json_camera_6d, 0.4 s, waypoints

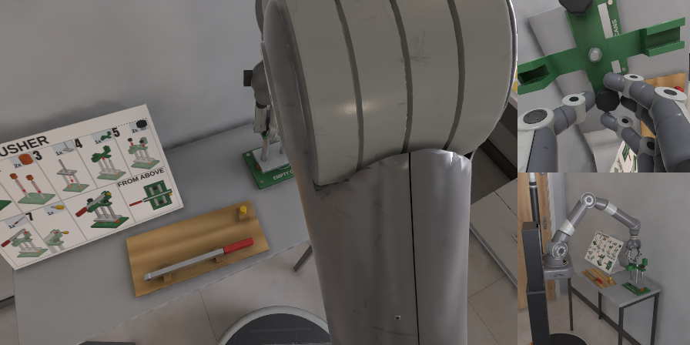R 25 -126 740, -7 48 87, 11 87 -48, 33, tips 0 -23 175, 30 8 173, 0 33 179, -30 7 173. Base. Camera 804, 7 -49 -87
{"arm": {"position": [0.025, -0.126, 0.740], "rotation": [0.991, -0.068, 0.112, 0.113, 0.872, -0.476], "gripper": 0.033, "thumb": [0.000, -0.023, 0.175], "index": [0.030, 0.008, 0.173], "middle": [0.000, 0.033, 0.179], "ring": [-0.030, 0.007, 0.173]}, "base": [0.000, 0.000, 0.000]}

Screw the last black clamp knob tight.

{"arm": {"position": [0.026, -0.126, 0.740], "rotation": [0.992, -0.064, 0.109, 0.108, 0.872, -0.477], "gripper": 0.054, "thumb": [0.000, -0.038, 0.176], "index": [0.030, 0.031, 0.178], "middle": [0.000, 0.039, 0.179], "ring": [-0.030, 0.032, 0.177]}, "base": [0.000, 0.000, 0.000]}
